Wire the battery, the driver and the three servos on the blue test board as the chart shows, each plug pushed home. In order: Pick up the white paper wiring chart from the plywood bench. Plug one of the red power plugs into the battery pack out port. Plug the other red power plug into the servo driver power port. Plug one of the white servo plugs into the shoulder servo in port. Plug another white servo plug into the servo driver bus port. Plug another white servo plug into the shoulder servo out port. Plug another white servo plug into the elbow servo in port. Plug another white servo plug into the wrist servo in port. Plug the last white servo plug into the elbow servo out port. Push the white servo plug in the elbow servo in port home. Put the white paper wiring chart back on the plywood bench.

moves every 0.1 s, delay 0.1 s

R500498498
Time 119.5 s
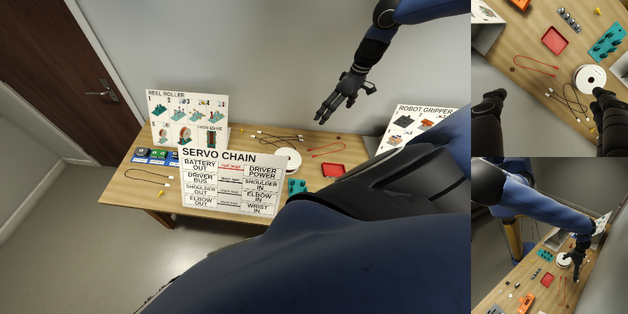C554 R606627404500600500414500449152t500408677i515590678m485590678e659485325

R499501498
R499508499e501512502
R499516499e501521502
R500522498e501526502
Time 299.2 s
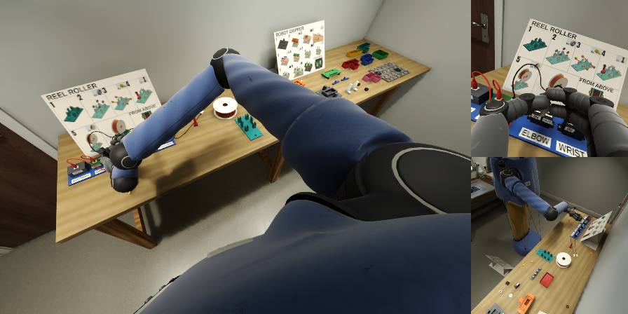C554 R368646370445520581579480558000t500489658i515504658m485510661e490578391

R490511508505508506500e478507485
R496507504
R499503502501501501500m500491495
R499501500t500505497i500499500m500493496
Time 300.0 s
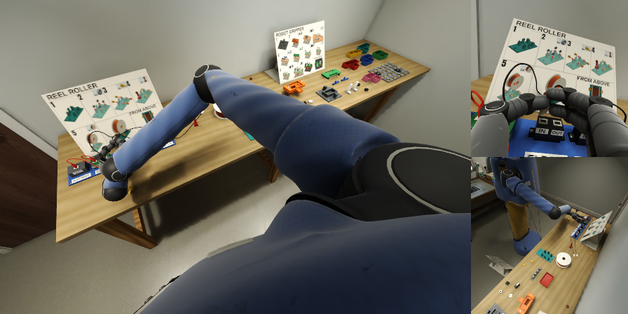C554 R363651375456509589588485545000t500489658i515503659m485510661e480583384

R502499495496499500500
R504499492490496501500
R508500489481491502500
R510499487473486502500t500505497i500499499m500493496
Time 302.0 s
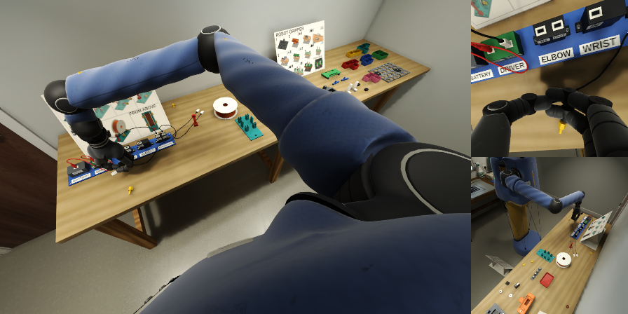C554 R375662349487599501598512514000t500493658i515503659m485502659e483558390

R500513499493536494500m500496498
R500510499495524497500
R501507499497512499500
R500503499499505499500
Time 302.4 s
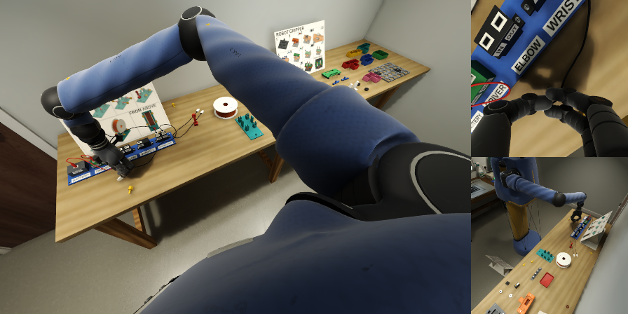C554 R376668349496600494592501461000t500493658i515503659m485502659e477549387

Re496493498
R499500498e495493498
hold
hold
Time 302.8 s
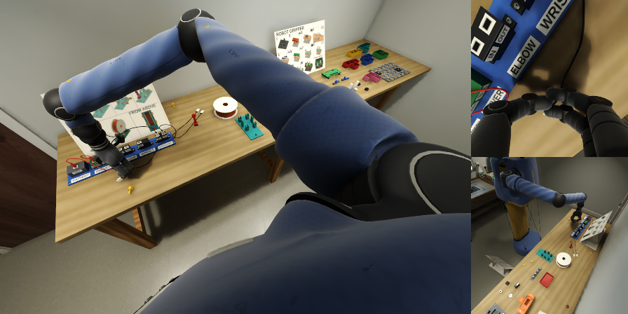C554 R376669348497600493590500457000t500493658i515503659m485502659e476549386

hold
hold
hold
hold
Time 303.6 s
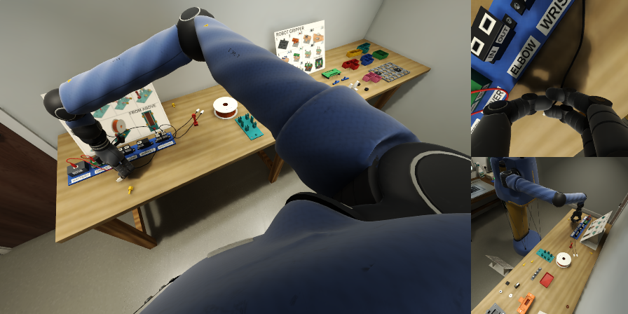C554 R376670348497600493590500457000t500493658i515503659m485502659e476549386

hold
hold
hold
hold
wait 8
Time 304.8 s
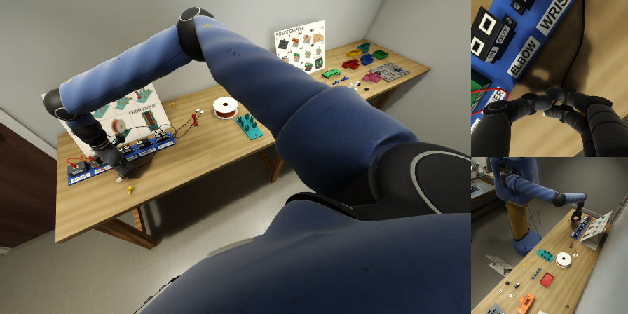C554 R376670348497600493590500457000t500493658i515503659m485502659e476549386

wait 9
R500498499
R500496498500502500500t500504497i500497498m500499498
R499488497500509500500t500495499i500507500m500508500
R499480497501518500500t500487501i500513501m500516501e501487501
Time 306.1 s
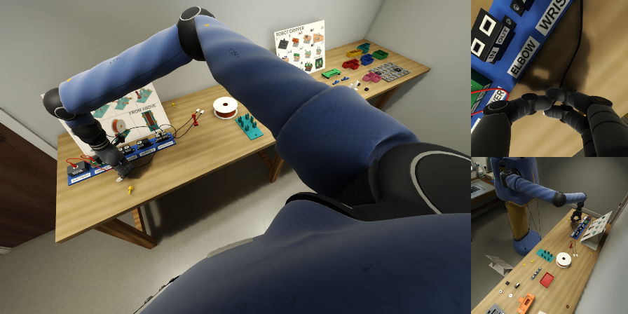C554 R376669348497600493589500455000t500493658i515503659m485502659e476548387

R498477495501523500500t500485502i500516502m500517502e500478500
R497478492500524500500t500489501i500513501e500484500
R497485493500516500500t500495500
R498491495500507500500i500503500
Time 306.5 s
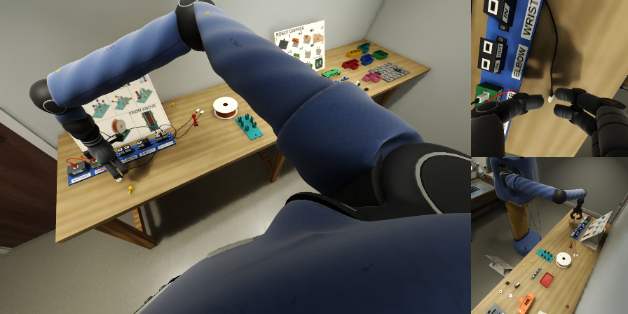C554 R375660347494600495570501428018t500479659i515519660m485519660e476542387

hold
hold
hold
hold
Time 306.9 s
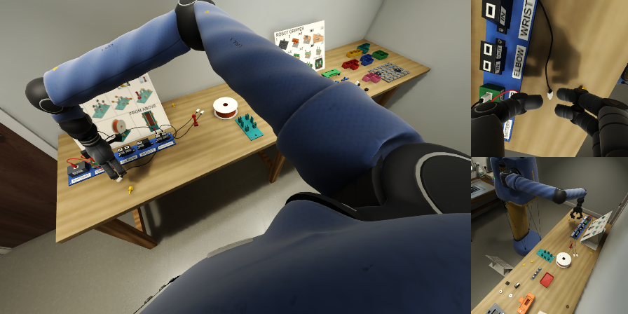C554 R374659346494600495568500426020t500478658i515521660m485520660e476542387

hold
hold
hold
hold
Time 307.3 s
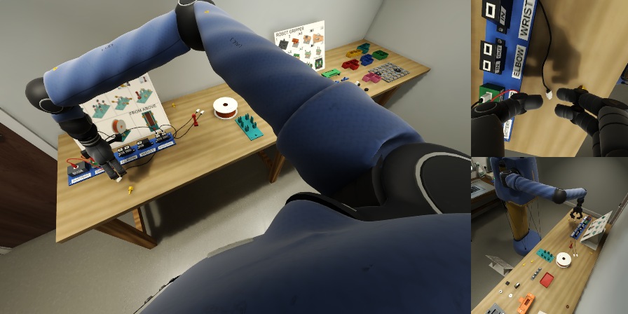C554 R374659346494600495568500426020t500478658i515521660m485520660e476542387

hold
hold
hold
hold
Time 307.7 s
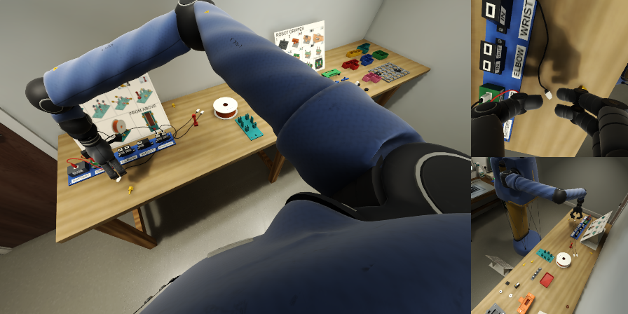C554 R374659346494600495568500426020t500478658i515521660m485520660e476542387

hold
hold
hold
hold
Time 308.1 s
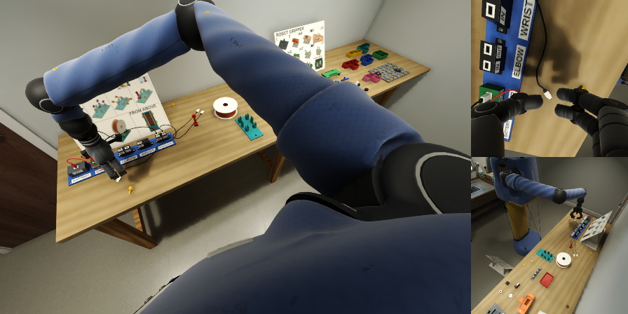C554 R374659346494600495568500426020t500478658i515521660m485520660e476542387

hold
hold
R496502500502484502500
R492504502505468504500
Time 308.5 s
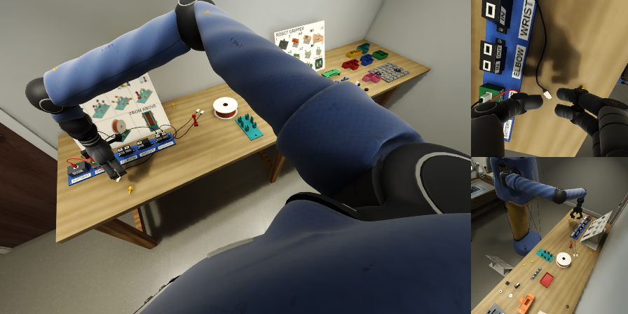C554 R374659346494600495570501428020t500478658i515521660m485520660e476542387

R490505503507460504500
R491505503507460504500
R493504502505472503500e495491496
R496502501502487502500
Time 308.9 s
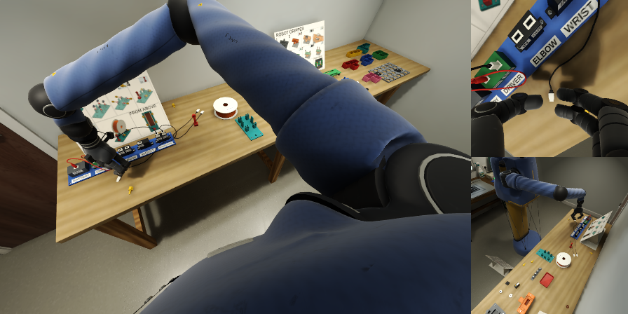C554 R370662348489599500597510477020t500478658i515521660m485520660e474537385

hold
hold
R500499498501500500500
R499499498
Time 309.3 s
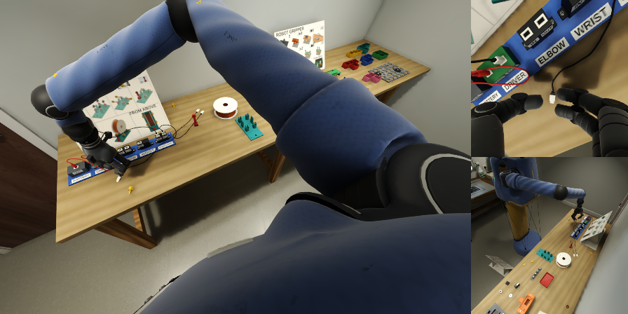C554 R370662348488599500598512483020t500478658i515521660m485520660e474536384

hold
hold
R499511499496499495500
R498524499492498490500
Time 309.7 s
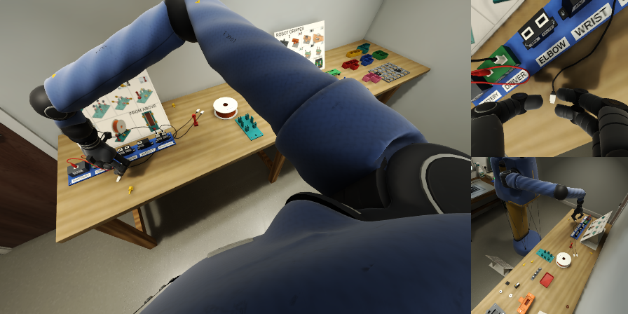C554 R369664348491600498598509484020t500478658i515521660m485520660e471537383

R498528498494499492500
R499523498
R501515498
R501508498
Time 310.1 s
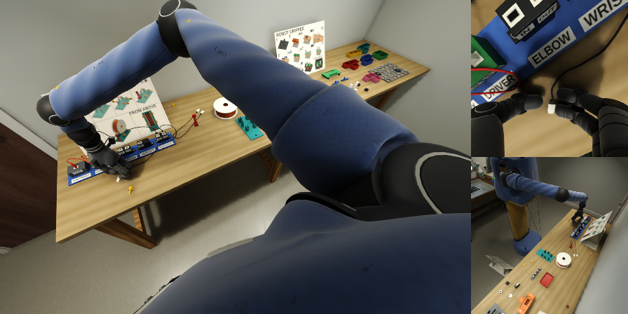C554 R370674348499600493599500485020t500478658i515521660m485520660e468543381

R500503499
R500502499
hold
hold
R500498498504499499500i500501502
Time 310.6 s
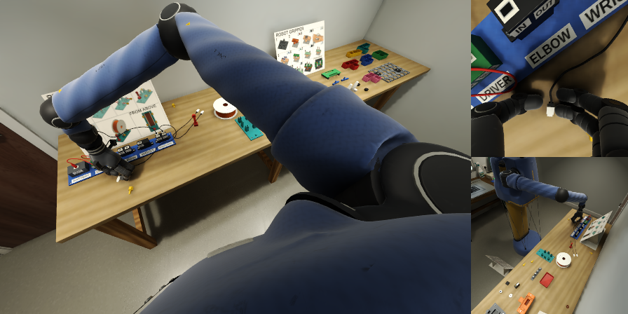C554 R369675348498600493599501485020t500478658i515520659m485520660e467545381

R500496498508498498500
R500495497510497498500
R502495497509498498500
R501496498506499499500
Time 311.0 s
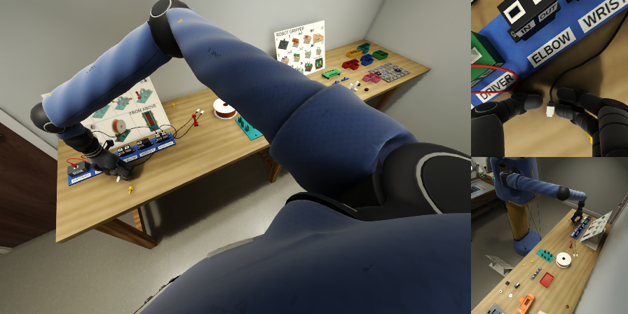C554 R370675347500600502599500487020t500478658i515521661m485520660e463542377

Ri500500499
hold
Rt500504501i500495500m500496500
Rt500505500i500495500m500495500
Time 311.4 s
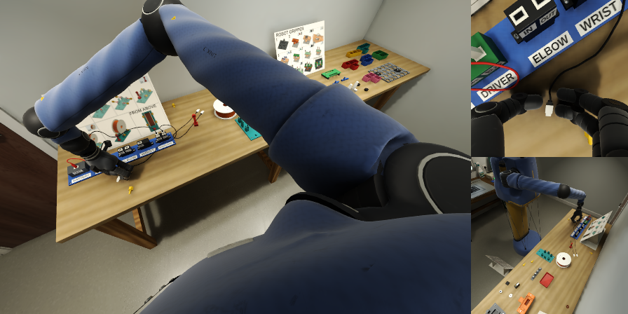C554 R370674348501600507599500488020t500478658i515521660m485520660e460540375

R500499498t500505500i500495500m500495500
Rt500504500i500495500m500495500
Rt500503500i500495500m500495500
Rt500503500i500495500m500495500
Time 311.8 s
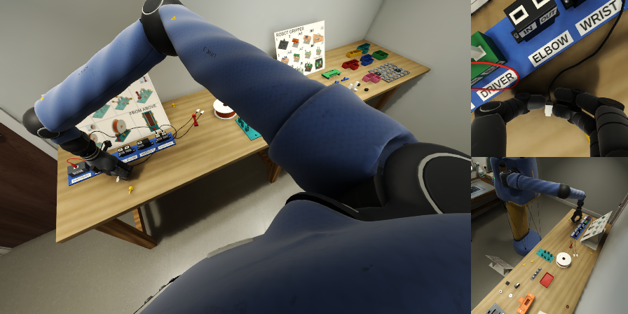C554 R370674347501600507599500488010t500483659i515515660m485515660e460540375

Rt500504500i500495500m500495500
Rt500501500i500495500m500498500
Rt500500499i500500499m500499499
Rt500502498i500500499m500498498
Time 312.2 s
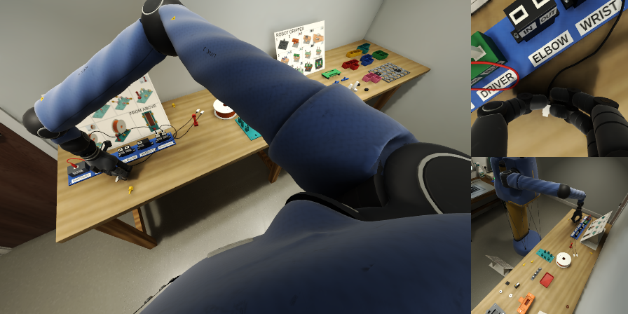C554 R370674347501600507599500488002t500485660i515510660m485511661e460540375

Rt500503497i500500499m500497498
Ri500499499
Rt500504498i500498499m500496499
hold
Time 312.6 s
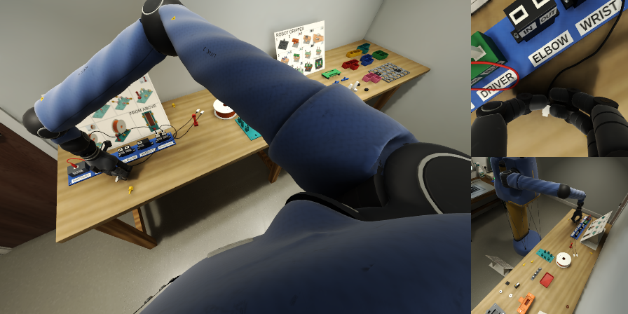C554 R370674347501600507599500488002t500485658i515509659m485511660e460540375

Rm500496498
Rm500495498
R500499499497500500500
R500500500494500501500
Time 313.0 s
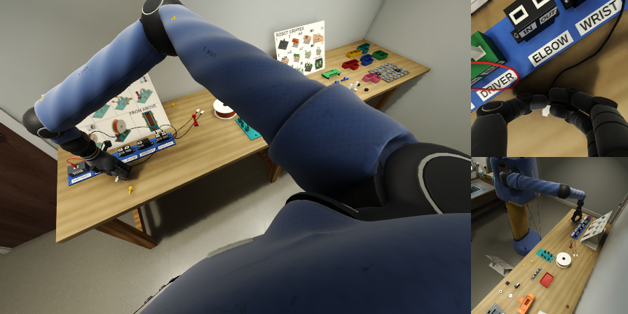C554 R370674347501600507599500488001t500486659i515508659m485511661e460540375

R501500501493500502500
R501500501492500502500
R500501500493500501500
R500502499495500501500
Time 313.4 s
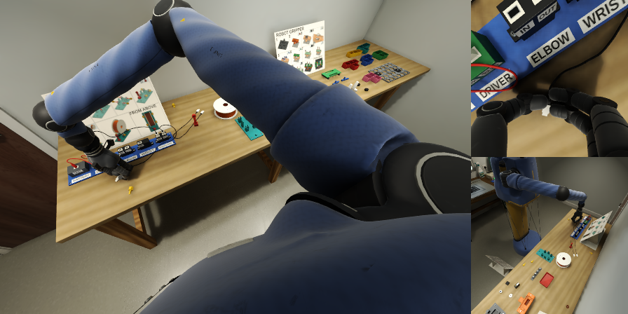C554 R370674348499600497599500488001t500486659i515508659m485511661e465543379

R500502498
R500503498
hold
hold
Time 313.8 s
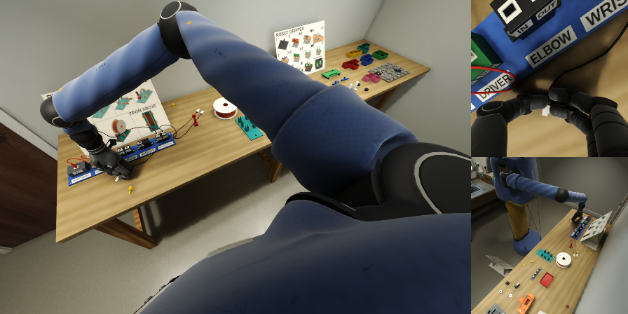C554 R370675348498600493599501488001t500486658i515508658m485511661e467544381

hold
R500500498t500505498i500499500
R500498498t500507496i500497499m500493496
R500493498m500492496
R500488498t500506496m500493496
R500485499t500504498i500500501m500494498
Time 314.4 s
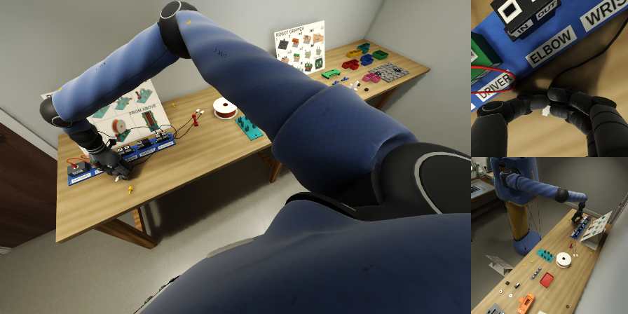C554 R370674347498600493599501488000t500486659i515506658m485511661e468544381

R500485499
R500488499
R499492499t500505497m500494497
R499496499500500499500
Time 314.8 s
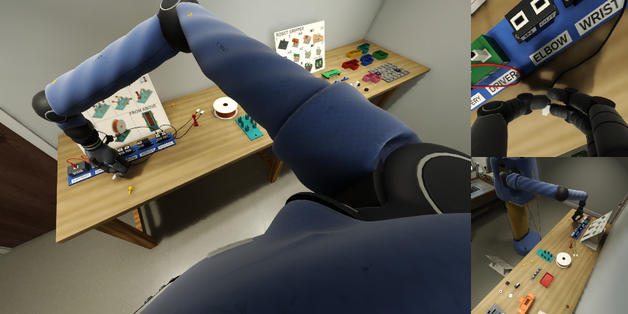C554 R370668348498600493599501488000t500486659i515506659m485511661e468540381

R500498499
hold
R500498499
hold
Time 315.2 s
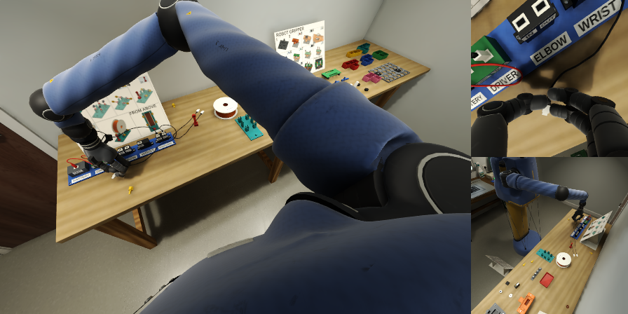C554 R370668348499600493599500488000t500486659i515506659m485511661e468540381

hold
R500493498503497502500e501492500
R500486498508494505500e501482499
R501478497515487509500
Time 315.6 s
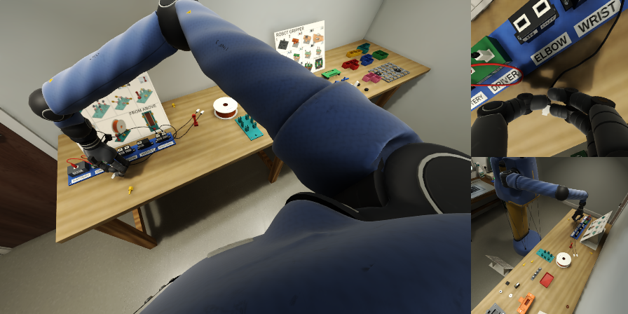C554 R370667347498600494599501490000t500486659i515506659m485511661e468538381

R501473496522481512500
R502472498525478512500t500506497i500499499m500493496
R502472501526476512500
R502474506526475512500t500507496i500498499m500492496
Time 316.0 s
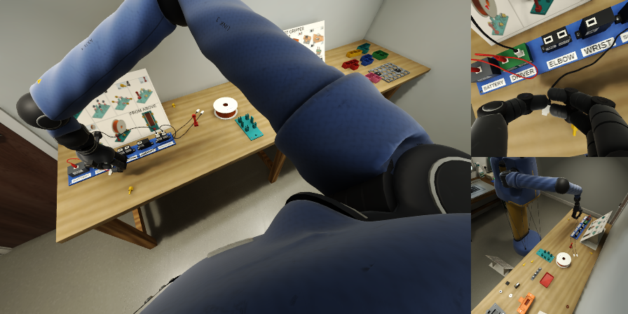C554 R370656348480596520597517518000t500486659i515506659m485511661e469523380

R501476510525476512500
R501481516526477512500i500499500
R501486521527478513500e511490504
R500492523529482513500t500506496i500499499m500491495e506504505
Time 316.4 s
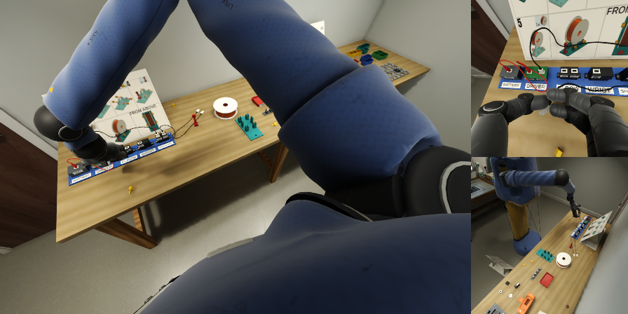C554 R370646354452578541580519558000t500488658i515504658m485511661e473511379

R500498524529488513500e506526512
R498504521526496511500t500506497i500498499m500489494e496541509
R497506518523502509500t500505498e486552504
R494507512521505508500
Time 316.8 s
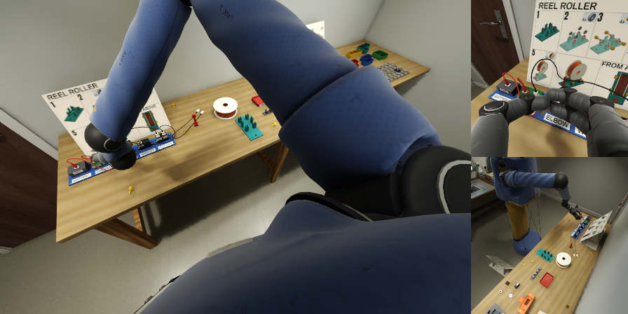C554 R369644364432548556565504576000t500490657i515504657m485511662e474518382

R494506507516506506500
R495507504511506503500
R497506504508506502500t500503500i500499500m500488492
R498507504508507502500
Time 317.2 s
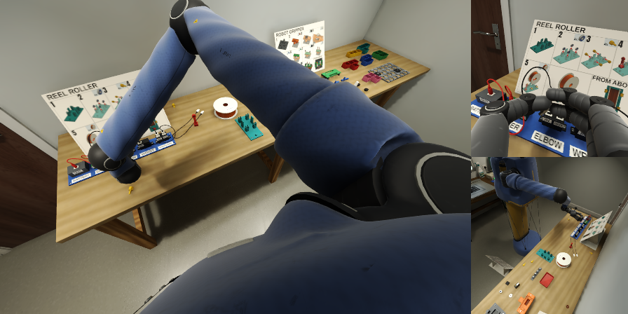C554 R367646369433528569570492571000t500491656i515504657m485511663e474548386

R497507504508507502500e517571501
R497508504508506502500e508549494
R496506503508506502500e501532493
R495508502508507502500t500502501m500488491e496527491
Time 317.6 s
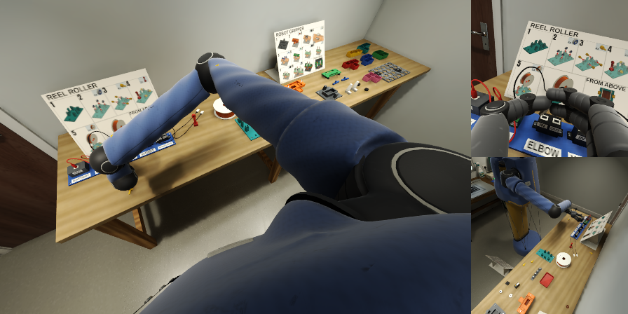C554 R365647372440520577576486563000t500491656i515504657m485511663e482578387

R494510504508508502500
R494509504507506501500
R496506502
hold
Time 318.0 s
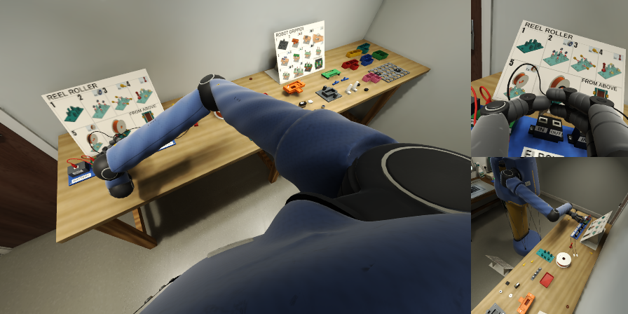C554 R363651375448510585583482553000t500491657i515504657m485511663e482591383

R500499499
hold
Rm500487490
hold
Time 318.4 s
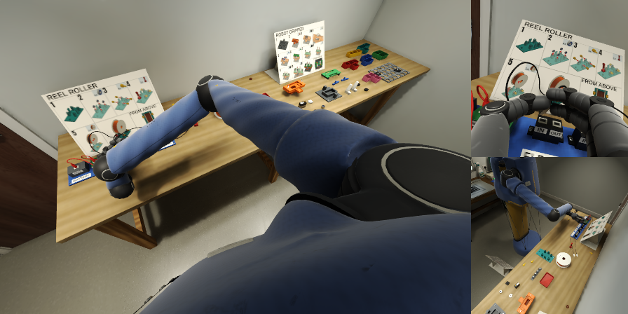C554 R363652375448509585583481552000t500490657i515504658m485511663e481591382

hold
hold
R503500494497498499500
R505500490493495498500t500501501m500488490
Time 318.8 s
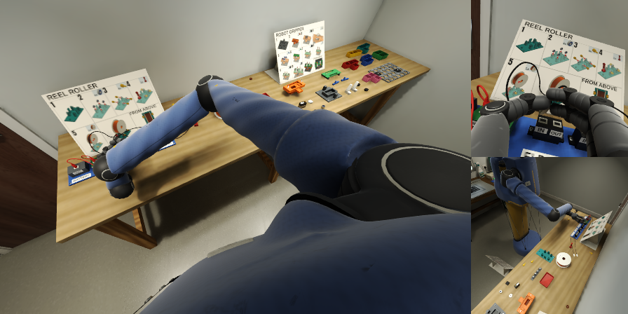C554 R363652375448509585583481553000t500490657i515504658m485511663e481591382

R506499490490494498500i500499500m500488491
R505499492489494497500i500500501m500489491
R504499492488493497500t500503498m500490493
R503498491488493497500t500505496i500501500m500493495
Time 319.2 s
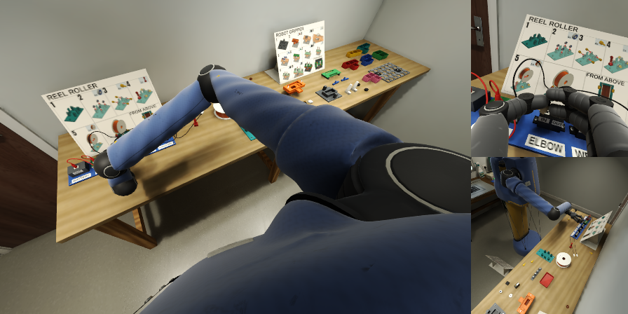C554 R365653372442521579578486561000t500487661i515503658m485509660e483582386

R504498491487494495500t500505496i500499500m500499502e489425505
R507499489482493492500i500499500e507427510
R510499486476492490500t500504498m500500502e522430513
R509499482471493487500e529450515
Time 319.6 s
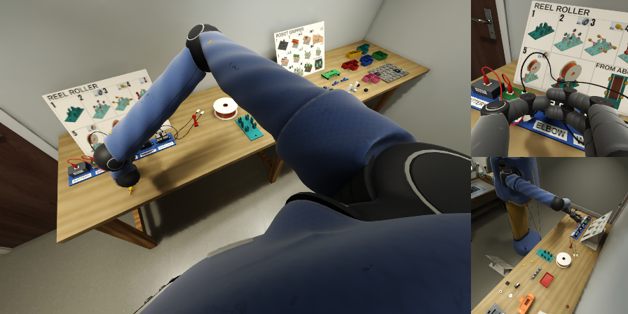C554 R368654368436539566570494571000t500490658i515504658m485503658e481554389

R507498479468497485500i500499500e526471513
R505499480471502485500i500500501m500500501
R501498489484503491500t500501499i500502501m500502501
R499499495
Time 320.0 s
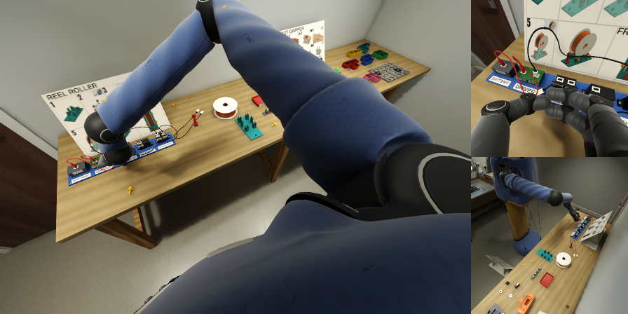C554 R371655359445573541568511572000t500491658i515504659m485503658e488539393

hold
hold
hold
R500499498
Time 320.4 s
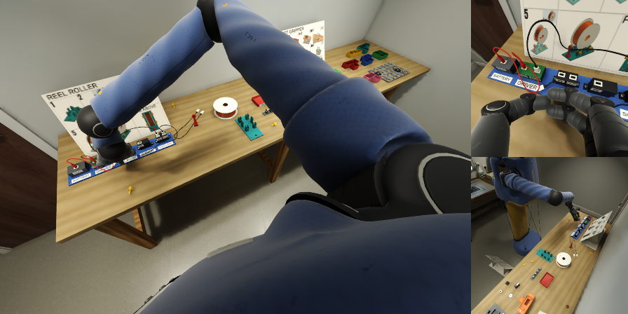C554 R372655358448576538569512571000t500491658i515506659m485505659e489539394

Ri500499500
hold
hold
hold
